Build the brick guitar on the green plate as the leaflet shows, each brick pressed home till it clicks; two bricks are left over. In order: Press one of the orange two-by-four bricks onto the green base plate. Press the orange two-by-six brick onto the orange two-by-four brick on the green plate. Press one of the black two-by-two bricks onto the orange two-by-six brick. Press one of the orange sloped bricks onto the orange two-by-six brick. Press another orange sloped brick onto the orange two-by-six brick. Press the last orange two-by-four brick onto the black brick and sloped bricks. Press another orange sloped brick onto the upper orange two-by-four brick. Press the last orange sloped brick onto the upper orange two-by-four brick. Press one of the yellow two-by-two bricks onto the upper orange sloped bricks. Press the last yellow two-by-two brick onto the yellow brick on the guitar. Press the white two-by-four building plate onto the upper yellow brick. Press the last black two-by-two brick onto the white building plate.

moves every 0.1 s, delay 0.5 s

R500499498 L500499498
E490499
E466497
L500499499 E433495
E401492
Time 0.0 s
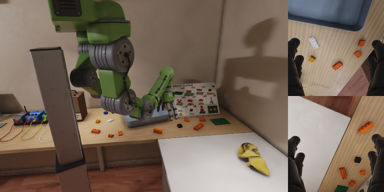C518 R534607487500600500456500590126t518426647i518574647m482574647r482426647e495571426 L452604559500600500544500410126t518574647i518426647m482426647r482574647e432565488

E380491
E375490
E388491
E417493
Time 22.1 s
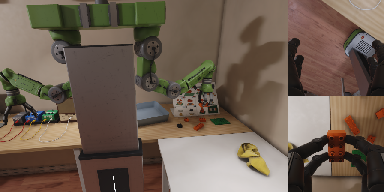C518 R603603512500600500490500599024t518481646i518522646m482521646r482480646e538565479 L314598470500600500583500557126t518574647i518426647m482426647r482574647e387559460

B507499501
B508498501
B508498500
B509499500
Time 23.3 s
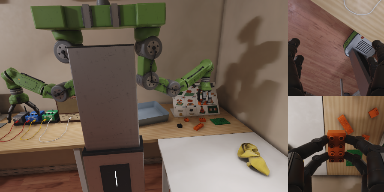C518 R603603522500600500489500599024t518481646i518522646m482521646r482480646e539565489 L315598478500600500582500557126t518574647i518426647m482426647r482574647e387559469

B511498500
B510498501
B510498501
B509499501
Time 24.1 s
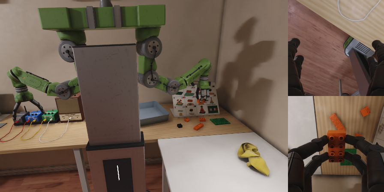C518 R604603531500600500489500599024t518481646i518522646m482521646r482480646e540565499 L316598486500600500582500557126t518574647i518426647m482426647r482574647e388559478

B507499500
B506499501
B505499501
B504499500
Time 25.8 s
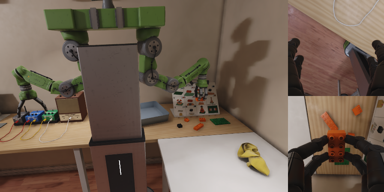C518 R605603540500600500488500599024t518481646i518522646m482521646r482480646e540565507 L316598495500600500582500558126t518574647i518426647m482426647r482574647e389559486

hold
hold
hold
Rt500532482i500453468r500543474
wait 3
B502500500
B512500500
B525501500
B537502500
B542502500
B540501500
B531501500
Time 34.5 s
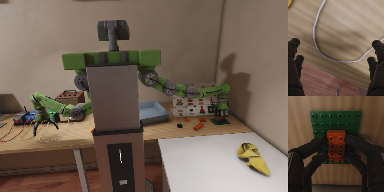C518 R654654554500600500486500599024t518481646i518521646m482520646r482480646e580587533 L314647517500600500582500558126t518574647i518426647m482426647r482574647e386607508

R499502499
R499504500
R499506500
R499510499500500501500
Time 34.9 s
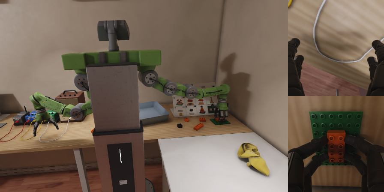C518 R654656554500600500486500599024t518481646i518521646m482520646r482480646e580587533 L314647517500600500582500558126t518574647i518426647m482426647r482574647e386607508

R499512499
R498514499i500455470
hold
Rt500534481i500456472m500457473r500545471
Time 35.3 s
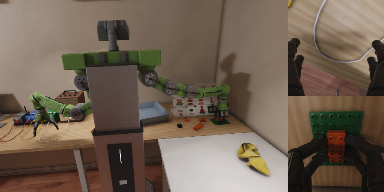C518 R654656554500600500486500599024t518481646i518521646m482520646r482480646e580586533 L314647517500600500582500558126t518574647i518426647m482426647r482574647e386607508

hold
hold
R499506500
R499501500
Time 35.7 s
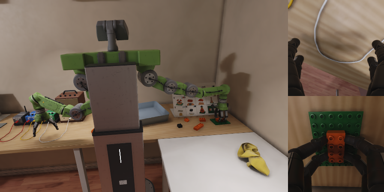C518 R654656554500600500486500599024t518480646i518521645m482520645r482480646e581584534 L313647516500600500582500558126t518574647i518426647m482426647r482574647e386607508

R499499500
R499498500
hold
R498497499
hold
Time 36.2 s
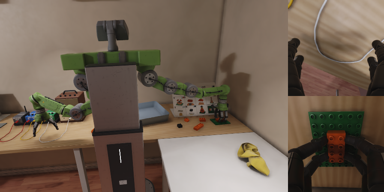C518 R654657554500600500486500599024t518481646i518521645m482520645r482480646e581584534 L313647516500600500582500558126t518574647i518426647m482426647r482574647e386607508

hold
hold
hold
hold
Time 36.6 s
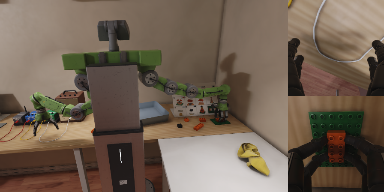C518 R654657554499600500486500599024t518481646i518521645m482520645r482480646e581585534 L314647517500600500582500558126t518574647i518426647m482426647r482574647e386607508

R498498500
hold
hold
hold
R498498498
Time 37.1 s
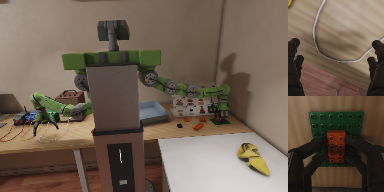C518 R654656554499600500486500599024t518481646i518521645m482520645r482480646e581585533 L314647517500600500582500558126t518574647i518426647m482426647r482574647e386607508

R495497496
R491497493
R489498490
R488499489
R488500489
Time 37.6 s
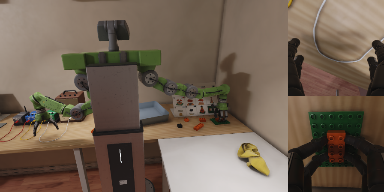C518 R654656554499600500486500599024t518481646i518521645m482520645r482480646e580586534 L314647517500600500582500558126t518574647i518426647m482426647r482574647e386607508

R490501491
R494501494
hold
R499500499
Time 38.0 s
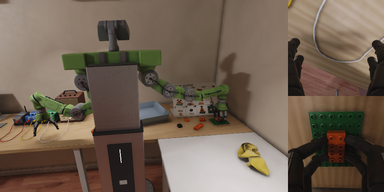C518 R652655552500600500486500599024t518481646i518521645m482520645r482480646e577592532 L314647517500600500582500558126t518574647i518426647m482426647r482574647e386607508

hold
hold
hold
R499500499t500526487i500464482m500465482r500536481
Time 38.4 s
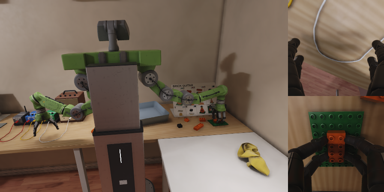C518 R647656548500600500486500599024t518481646i518521645m482520645r482480646e573598530 L314647517500600500582500558126t518574647i518426647m482426647r482574647e386607508

R499502499t500509497i500486496m500487496r500513496
Rt500499500i500500501m500500501r500500501
Rt500499500i500501500m500501500r500499500
Rt500499500i500501500m500501500r500499500
R499501500t500499499i500501499m500501499r500499499
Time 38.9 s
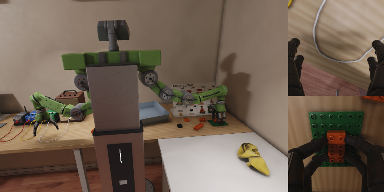C518 R647656548499600500486500599024t518481646i518521645m482520645r482480646e573597530 L314647517500600500582500558126t518574647i518426647m482426647r482574647e386607508

Rt500494500i500505500m500505500r500494500
Rt500490500i500509500m500509500r500491500
Ri500507500m500507500r500490500
Rt500496500i500504500m500504500r500491500
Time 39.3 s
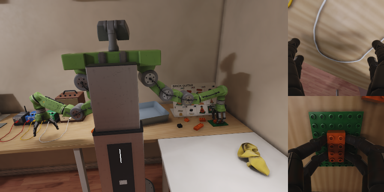C518 R647656548500600500486500599029t518478646i518523646m482523646r482478647e573598530 L314647517500600500582500558126t518574647i518426647m482426647r482574647e386607508

R499497499r500494500
R497485498i500500501m500500501r500500501
R492473496500497500500
R473475490500490500500r500503500
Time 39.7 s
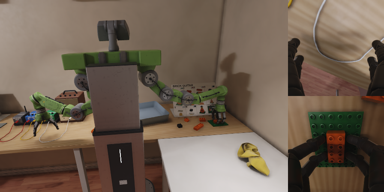C518 R647657548499600500486500599038t518473646i518527646m482527646r482474646e573598530 L314647517500600500582500558126t518574647i518426647m482426647r482574647e386607508

R453484482500483500500
R441494478500479500500
R438497477500478501500
R438500477500478502500
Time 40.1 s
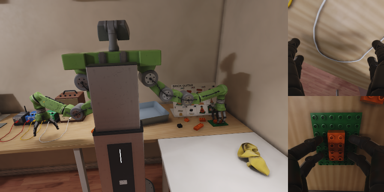C518 R646653548499600500486500599047t518469646i518531646m482531646r482466647e572598530 L314647517500600500582500558126t518574647i518426647m482426647r482574647e386607508

R442500478499478502500
R454500482499482501500
R467500487499488502500
R483501493500493502500
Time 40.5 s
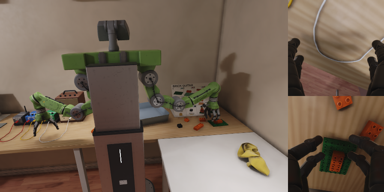C518 R627647541502600500462500592046t518469646i518531647m482531647r482469646e557607525 L314647517500600500582500558126t518574647i518426647m482426647r482574647e386607508

R494501498
hold
hold
hold
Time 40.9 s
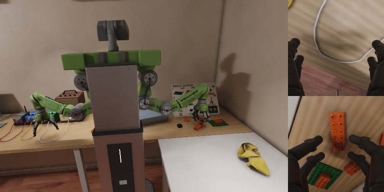C518 R606647534502600500439501579046t518469646i518531647m482531647r482469646e535611519 L313647517500600500582500558126t518574647i518426647m482426647r482574647e386607508

hold
R500500499
R500501499
hold
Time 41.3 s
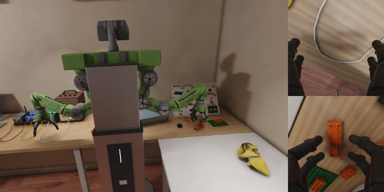C518 R602647532500600501434500576046t518469646i518531647m482531647r482469646e531611518 L314647517500600500582500558126t518574647i518426647m482426647r482574647e386607508

hold
R500500500
hold
R501505500
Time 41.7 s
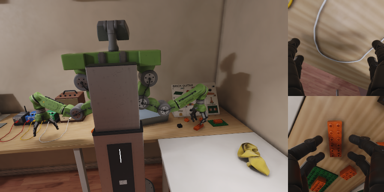C518 R602647532500600501434500576046t518469646i518531647m482531647r482469646e531611518 L314647517500600500582500558126t518574647i518426647m482426647r482574647e386607508

R504516502499500500500e501506501
R504524502
R503523501
R501517500t500504501i500494500m500495500r500505501
R500509500t500510501i500489500m500489500r500510501
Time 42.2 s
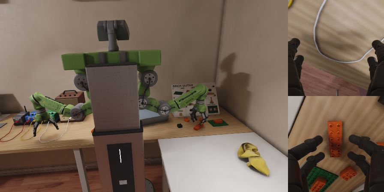C518 R602648532500600501435500576046t518469646i518531647m482531647r482469646e531611518 L314647517500600500582500558126t518574647i518426647m482426647r482574647e386607508

Rt500511500i500487500m500488500r500512500
Rt500513500i500488500m500488500r500513500
Rt500509497i500487496m500487496r500514496
Rt500521490i500469484m500469485r500531485
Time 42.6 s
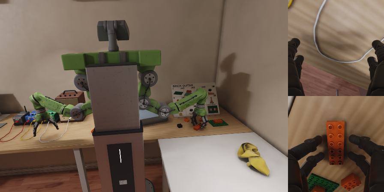C518 R603657533500600499434500576046t518469646i518531647m482531647r482469646e531615518 L314647517500600500582500558126t518574647i518426647m482426647r482574647e386607508

Rt500532481i500454469m500455470r500545470
Rt500534481i500453469m500454469r500547469
Ri500454470r500546470
hold
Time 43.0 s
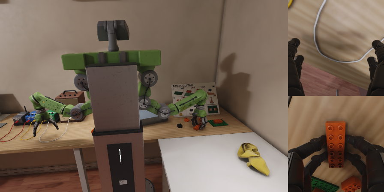C518 R603658533500600500434500576028t518478647i518522648m482522648r482477648e531616518 L314647517500600500582500558126t518574647i518426647m482426647r482574647e386607508

hold
R501489500
R505477501500502500500
R518472506500507500500
R533473513500513500500
R546480517500517500500e544471512 Le500501500
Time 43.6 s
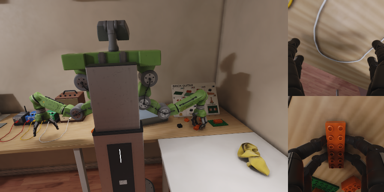C518 R603658533500600500434500576024t519480646i518520646m482520646r482479646e531616518 L314647517500600500582500558126t518574647i518426647m482426647r482574647e386607508

R552489519500520500500
R555495520501521500500
R554498521501521499500
R552499520501520498500
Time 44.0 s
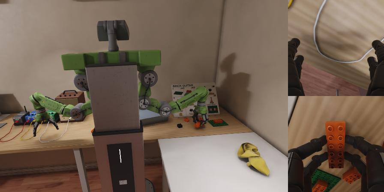C518 R606651534500600500438500578024t519480646i518520646m482520646r482479646e535612519 L313647517500600500582500558126t518574647i518426647m482426647r482574647e386607508

R546501517500518498500
R530508511501512498500
R514513505501506498500
R503511501
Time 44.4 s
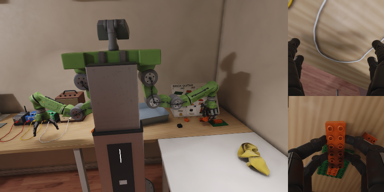C518 R627645541498600499462500592024t519480646i518520646m482520646r482479646e556601525 L314647517500600500582500558126t518574647i518426647m482426647r482574647e386607508

hold
hold
hold
R500501498500500498500
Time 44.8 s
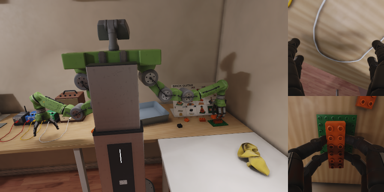C518 R645646548498600499484501599024t519480646i518520646m482520646r482479646e573592530 L314647517500600500582500558126t518574647i518426647m482426647r482574647e386607508

R500502497
R499502498
R499502499
R499502500
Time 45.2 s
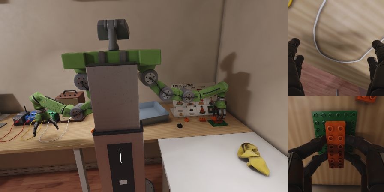C518 R647649549499600500487500599024t519480646i518520646m482520646r482479646e573593530 L314647517500600500582500558126t518574647i518426647m482426647r482574647e386607508

R500501500
R499501499
R499501499
R499502499
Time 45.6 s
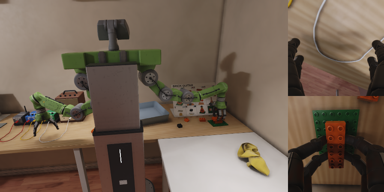C518 R648650548501600500487500599024t519480646i518520646m482520646r482479646e573594530 L314647517500600500582500558126t518574647i518426647m482426647r482574647e386607508

R499504499
R499507499
R499510499
R499512499
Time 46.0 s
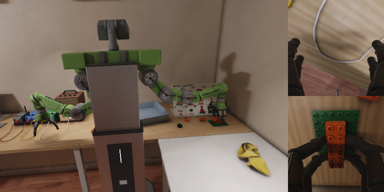C518 R648651548501600500487500599024t519480646i518520646m482520646r482479646e573595530 L314647517500600500582500558126t518574647i518426647m482426647r482574647e386607508

R499514500
R499515500
hold
hold
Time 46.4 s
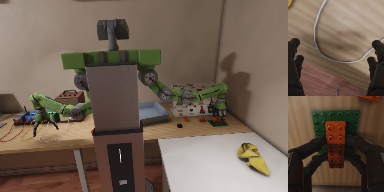C518 R648652548501600500487500599024t519480646i518520646m482520646r482480646e573595530 L313647517500600500582500558126t518574647i518426647m482426647r482574647e386607508

R499506499
R500501499
R500499499
R499498499
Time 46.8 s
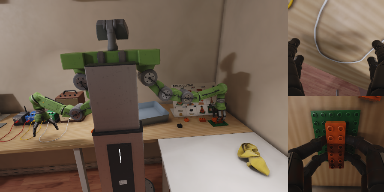C518 R648652548502600500487500599024t519480646i518520646m482520646r482480646e573595530 L313647516500600500582500558126t518574647i518426647m482426647r482574647e386607508

R499498499
hold
hold
hold
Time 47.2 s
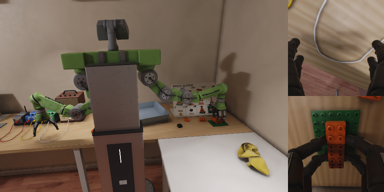C518 R648652548501600500487500599024t519480646i518520646m482520646r482480646e573595530 L313647517500600500582500558126t518574647i518426647m482426647r482574647e386607508

hold
hold
R499498499
hold
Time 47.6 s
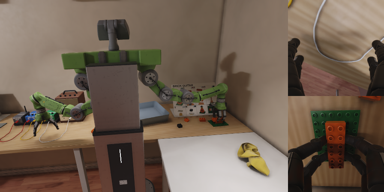C518 R648652548501600500487500599024t519480646i518520646m482520646r482480646e573595530 L314647517500600500582500558126t518574647i518426647m482426647r482574647e386607508

R499498500
R499498500
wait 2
R499500499t500526488i500463480m500464480r500537480
R499501499t500509497i500486496m500486496r500514496
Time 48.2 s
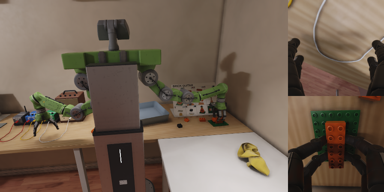C518 R648652548501600500487500599024t519480646i518520646m482520646r482480646e573595530 L314647517500600500582500558126t518574647i518426647m482426647r482574647e386607508

Rt500499500i500500501m500500501r500500501
Rt500499500i500501500m500501500r500499500
Rt500499500i500501500m500501500r500499500
Rt500499499i500501499m500501499r500499499
Rt500495499i500505499m500506499r500494499
Rt500490500i500509499m500509499r500491499
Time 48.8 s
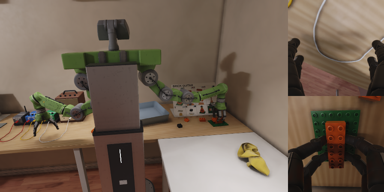C518 R648652548501600500487500599025t519480646i518521646m482521646r482479646e573595530 L314647517500600500582500558126t518574647i518426647m482426647r482574647e386607508

Rt500493501i500508500m500508500r500492500
Ri500505500r500496500
R499497500m500501500
R497485500
R491473501500499500500
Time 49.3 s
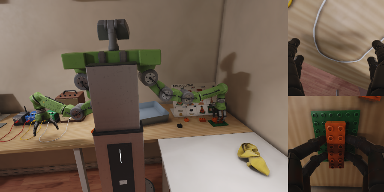C518 R648652548501600500487500599034t519475646i518525646m482525646r482474646e573595530 L314647517500600500582500558126t518574647i518426647m482426647r482574647e386607508

R472473506500498500500
R451480511500497500500
R438488514500497501500
R434493515500497501500
